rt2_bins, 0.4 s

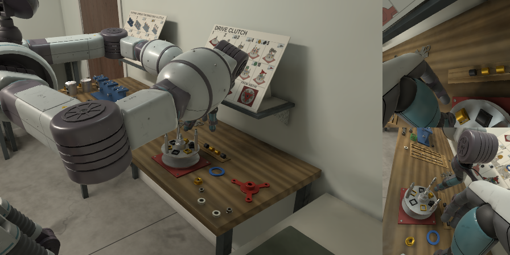R 559 -453 277, 0 0 -100, 49 87 0, 54, tips 22 21 153, 34 95 155, 9 95 154. L 660 -198 135, -35 7 -94, -79 -56 25, 7, tips 21 -38 153, 24 -77 154, 9 -55 82. Base. Camera -63 -1185 702, 54 73 -42, 80 -60 0

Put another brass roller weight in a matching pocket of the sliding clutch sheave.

0 128 128 128 128 128 128 138 128 128 128 128 128 128 128 128 128 152 111 126 125 104 95 236 128 128 128 127 127 128 128 128 131 128 128 128
